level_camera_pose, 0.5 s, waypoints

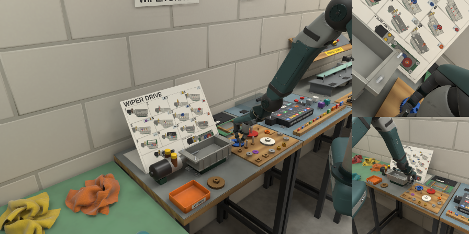R 250 555 963, -2 100 2, -57 -3 82, 0, tips 15 38 124, 17 56 125, 6 44 70. Base. Camera 1472, -2 41 91, 100 4 0
R563639491498600502443497582000t500500500i500500500m500500500 B500500500

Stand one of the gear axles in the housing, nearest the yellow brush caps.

R554618486498600502437497578000t501511496i501491496m500500495
